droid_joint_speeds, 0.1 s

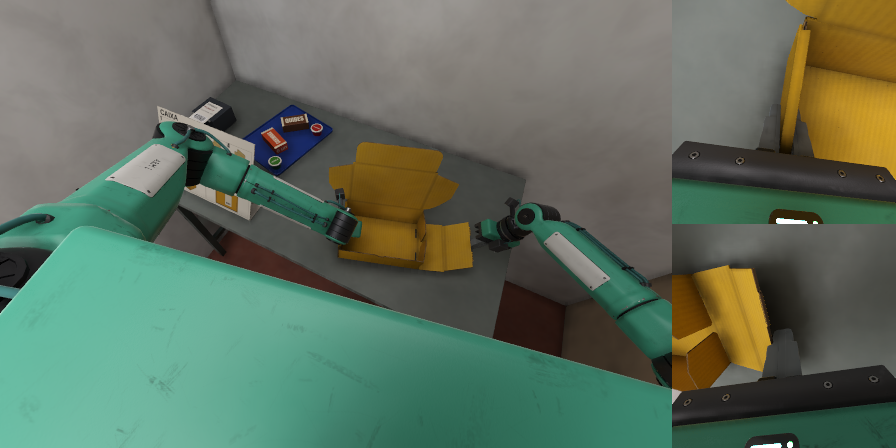R joints 36 43 -58 77 78 -65 13, 573 -283 51, -3 38 -92, 11 -92 -38, 0. L joints 63 26 -116 96 25 -65 108, 534 111 42, 47 7 -88, 13 -99 -1, 9. Torso joints 844. Base. Camera 120 18 817, 47 13 -87, 27 -96 0

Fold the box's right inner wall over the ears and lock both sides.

[-0.02, -0.06, 0.08, 0.23, 0.11, -0.03, 0.20, 1.00, 0.00, -0.04, 0.00, -0.04, 0.02, -0.06, -0.03, 1.00, 0.000, 0.000, 0.000, 0.00]
